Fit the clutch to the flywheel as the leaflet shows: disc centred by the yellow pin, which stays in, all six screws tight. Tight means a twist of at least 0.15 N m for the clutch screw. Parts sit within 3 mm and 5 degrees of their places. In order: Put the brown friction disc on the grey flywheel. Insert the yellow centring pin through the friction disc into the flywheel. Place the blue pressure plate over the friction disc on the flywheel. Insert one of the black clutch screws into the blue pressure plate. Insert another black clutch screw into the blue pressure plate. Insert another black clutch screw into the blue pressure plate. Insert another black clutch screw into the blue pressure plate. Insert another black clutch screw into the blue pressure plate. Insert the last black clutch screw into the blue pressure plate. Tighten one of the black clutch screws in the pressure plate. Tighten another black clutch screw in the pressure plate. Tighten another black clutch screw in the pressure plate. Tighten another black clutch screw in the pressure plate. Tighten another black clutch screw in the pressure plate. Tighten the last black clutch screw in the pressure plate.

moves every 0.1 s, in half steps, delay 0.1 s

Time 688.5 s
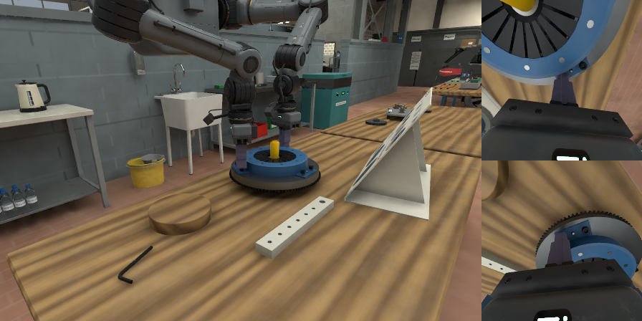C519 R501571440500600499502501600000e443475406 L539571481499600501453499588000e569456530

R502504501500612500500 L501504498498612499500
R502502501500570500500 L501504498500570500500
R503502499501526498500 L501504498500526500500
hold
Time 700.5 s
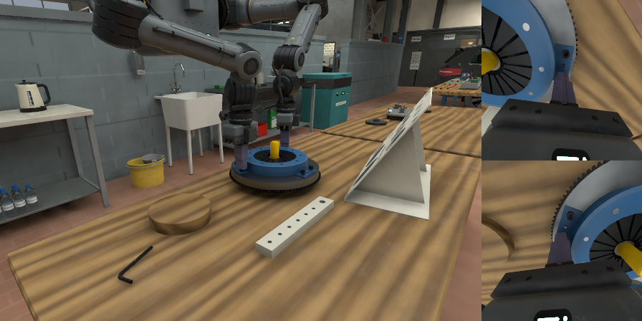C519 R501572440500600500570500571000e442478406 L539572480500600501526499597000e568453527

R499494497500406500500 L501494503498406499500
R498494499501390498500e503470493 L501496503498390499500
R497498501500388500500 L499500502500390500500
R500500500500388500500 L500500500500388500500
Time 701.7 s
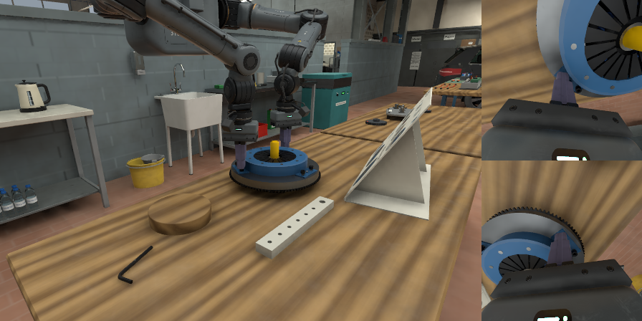C519 R501571439500600500400500507000e449463406 L539571481499600500410499457000e571469538

R500500500500388500500 L498502499501388498500
R500500500500388500500 L498502499500388500500e498510504
R500500500500388500500e506490502 L502500501500388500500e500494500
R500500500500388500500 L502500501500390500500
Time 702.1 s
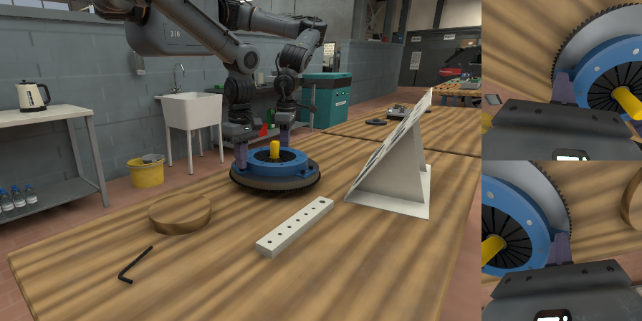C519 R501571439500600500422500437000e453456407 L539571481500600500463500407000e571474540

R500500500500390500500e500500500 L500502500500390500500e500498500
R502500501500390500500e498506499 L498500499500388500500
R501500498500388500500e498502499 L500498496500388500500e500494496
R500500500500388500500e498502499 L498502499500388500500
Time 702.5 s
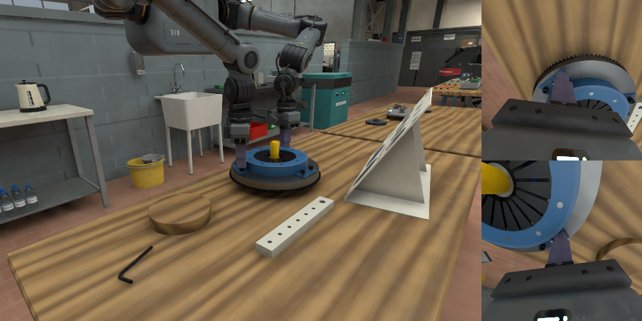C519 R501571440500600500507500400000e453456407 L539571481500600500555500416000e571474540

R502500501500388500500 L501500498500388500500e499500497
R502504501502388501500e502502501 L499504502500388500500e500496496
R502506501502404501500 L501504498500404500500
R498510499500484500500 L498508499500484500500
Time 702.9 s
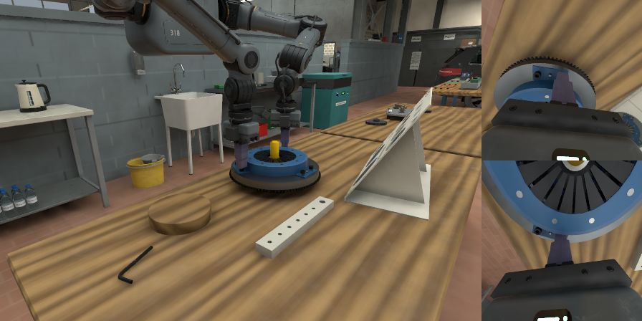C519 R501571440500600499573500432000e453456408 L539571481500600500597500476000e571474540

R500508500500568500500 L499510502500568500500
R499508502500606500500 L500508500500606500500e501478487
R499508502500614500500 L500508500500614500500e500476485
R499508502500614500500 L499508502500614500500e500474485
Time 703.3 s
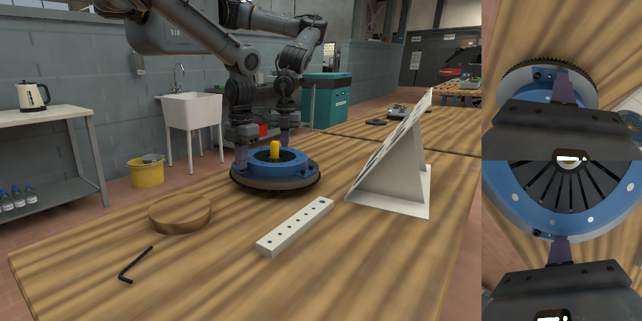C519 R501572440500600500561500421000e451460407 L539572480500600500592500461000e571472539

R500508500500614500500 L499508502500614500500e499486491
R500508500500614500500 L499508502500614500500
R500508500500616500500e487528499 L499508502500614500500
R498508499500614500500e489524500 L499508502500614500500
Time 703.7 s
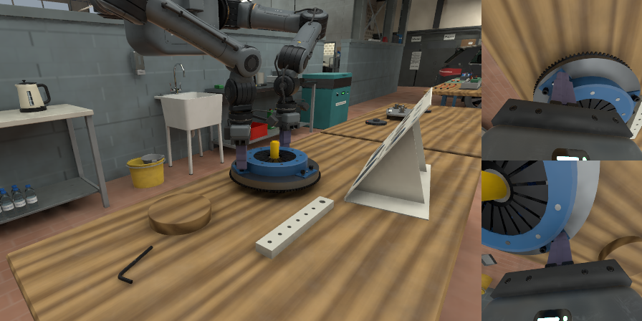C519 R502572440500600500480500402000e448466406 L539572480500600500531500405000e571467536

R498508499500614500500e489524500 L501508503500614500500
R498508499500614500500 L501508503498614499500
R498508499500614500500 L501508503498614499500
R497508501500614500500 L499508502500614500500e490474476
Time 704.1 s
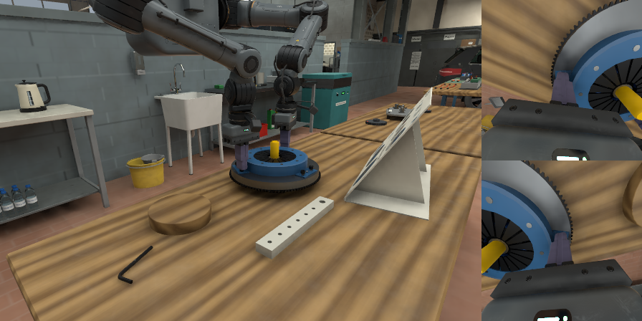C519 R502572440500600500413500451000e445471405 L539572480499600500448500414000e571461533

R499508502500614500500 L501508503500614500500e495484487
R499508502502614501500e498512504 L501508503500614500500e501496494
R499508502502616501500e499504502 L498508504500614500500e503506499
R497508501500614500500e499506502 L497508503500614500500e499508502
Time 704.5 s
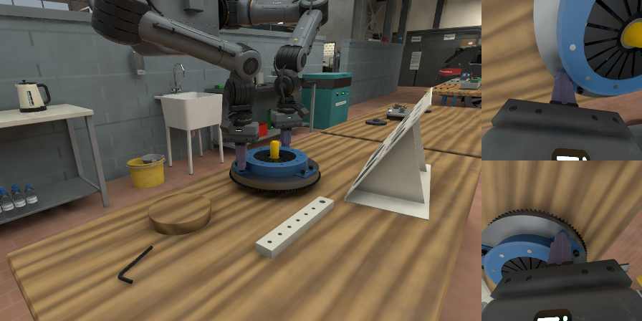C519 R501572439500600500406500533000e443475406 L540572481500600500402500483000e570457531

R496508500500614500500e498504499 L496508505500614500500e497504501
R495508502500614500500e496506500 L498508506500614500500e501496494
R495508502500614500500e498502499 L499508506502614501500e499502497
R495508502502614501500e496506500 L499508506503612499500e499504497
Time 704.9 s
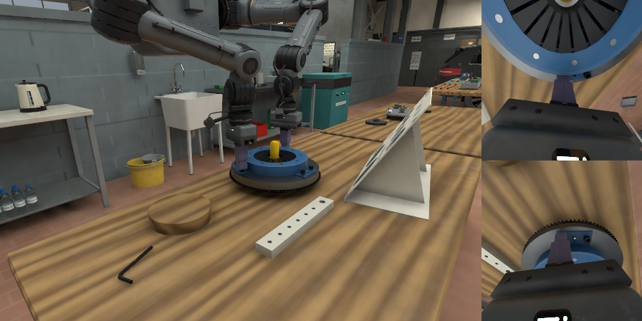C519 R501572439501600500463501593000e443476406 L539572480500600499423500564000e570457530

R497508503502614501500e497506501 L502508505500612500500
R498506504500614500500e502500501 L500506504500612500500
R498502504500604500500 L501502507501604498500
R496498500500556500500 L504498510
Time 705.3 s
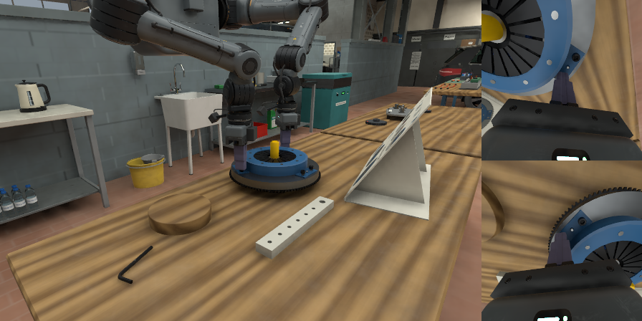C519 R501572439500600500546500589000e442475405 L539572481500600500497500600000e569454529

R491494496500508500500 L507494514502506501500
R493492495500492500500 L504492506500492500500
L500496500
L500500500500498500500
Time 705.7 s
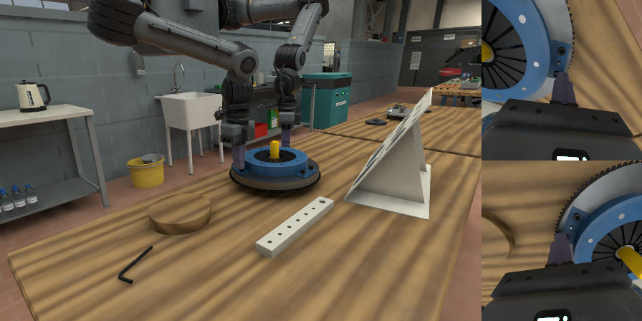C519 R499571439500600500564500577000e441476405 L540571483500600500518500598000e569451529

hold
L500500500
hold
L498500499
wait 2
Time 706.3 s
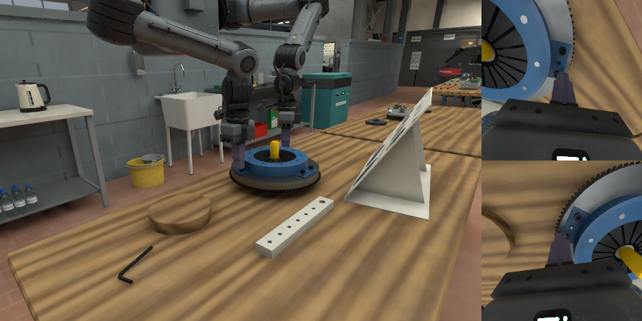C519 R499571439500600500564500577000e441476405 L540571483500600500518500598000e569451529

hold
R500500500501476498518 L500500500500480500518
R500500500501450498500 L500500500500454500500
R498500499500422500500 L500500500500430500500
R500500500500400500500e512476498 L500500500500410500500
